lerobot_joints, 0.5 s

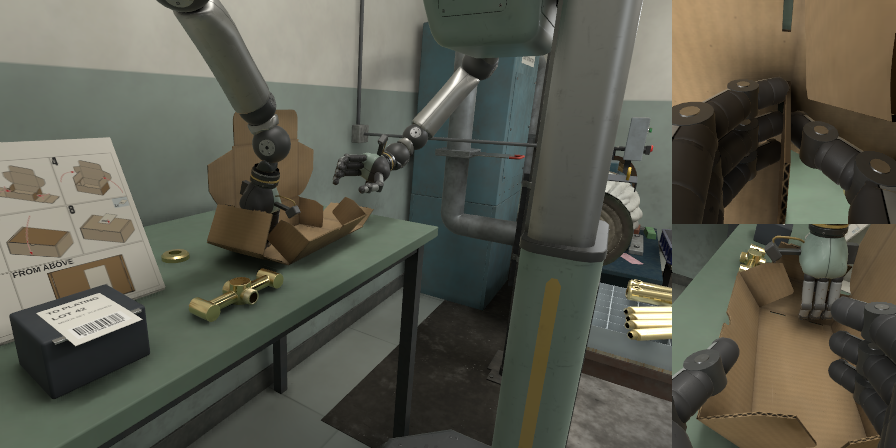R joints 42 59 -99 95 2 44 102, 382 -113 146, 6 98 -19, 92 2 40, 58, tips 0 -39 145, 23 37 146, 0 37 147, -23 37 147. L joints 73 28 -122 96 -44 -34 64, 484 145 30, 28 0 -96, -3 100 0, 0, tips 0 9 144, 23 -6 146, 0 -6 146, -23 -6 145. Torso joints 896. Base. Camera -155 791 336, 52 -81 -28, -84 -55 2
{"right_j1.pos": 41.8, "right_j2.pos": 59.5, "right_j3.pos": -99.3, "right_j4.pos": 94.7, "right_j5.pos": 2.3, "right_j6.pos": 44.1, "right_j7.pos": 102.1, "right_grip.pos": 46, "right_thumb_x.pos": 0.0, "right_thumb_y.pos": -38.8, "right_thumb_z.pos": 144.9, "right_index_x.pos": 23.0, "right_index_y.pos": 37.2, "right_index_z.pos": 146.3, "right_middle_x.pos": 0.0, "right_middle_y.pos": 37.1, "right_middle_z.pos": 146.8, "right_ring_x.pos": -23.0, "right_ring_y.pos": 37.3, "right_ring_z.pos": 146.6, "left_j1.pos": 73.2, "left_j2.pos": 28.0, "left_j3.pos": -121.9, "left_j4.pos": 96.3, "left_j5.pos": -43.9, "left_j6.pos": -33.6, "left_j7.pos": 64.4, "left_grip.pos": 0, "left_thumb_x.pos": 0.0, "left_thumb_y.pos": 8.6, "left_thumb_z.pos": 144.0, "left_index_x.pos": 23.0, "left_index_y.pos": -6.3, "left_index_z.pos": 146.2, "left_middle_x.pos": 0.0, "left_middle_y.pos": -5.7, "left_middle_z.pos": 146.1, "left_ring_x.pos": -23.0, "left_ring_y.pos": -5.9, "left_ring_z.pos": 145.2, "t1.pos": 896.2, "forward.pos": 0.0, "left.pos": 0.0, "turn_left.pos": 0.0}

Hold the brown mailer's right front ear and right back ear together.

{"right_j1.pos": 39.2, "right_j2.pos": 58.7, "right_j3.pos": -97.9, "right_j4.pos": 93.0, "right_j5.pos": 4.5, "right_j6.pos": 46.7, "right_j7.pos": 104.7, "right_grip.pos": 46, "right_thumb_x.pos": 0.0, "right_thumb_y.pos": -38.9, "right_thumb_z.pos": 144.8, "right_index_x.pos": 23.0, "right_index_y.pos": 37.1, "right_index_z.pos": 146.3, "right_middle_x.pos": 0.0, "right_middle_y.pos": 36.7, "right_middle_z.pos": 146.5, "right_ring_x.pos": -23.0, "right_ring_y.pos": 37.7, "right_ring_z.pos": 146.3, "left_j1.pos": 72.8, "left_j2.pos": 27.8, "left_j3.pos": -122.0, "left_j4.pos": 95.3, "left_j5.pos": -43.8, "left_j6.pos": -32.7, "left_j7.pos": 64.0, "left_grip.pos": 0, "left_thumb_x.pos": 0.0, "left_thumb_y.pos": -13.8, "left_thumb_z.pos": 131.5, "left_index_x.pos": 23.0, "left_index_y.pos": 8.7, "left_index_z.pos": 138.3, "left_middle_x.pos": 0.0, "left_middle_y.pos": 11.3, "left_middle_z.pos": 137.4, "left_ring_x.pos": -23.0, "left_ring_y.pos": 2.2, "left_ring_z.pos": 142.2, "t1.pos": 895.8, "forward.pos": 0.2, "left.pos": 0.1, "turn_left.pos": 0.0}
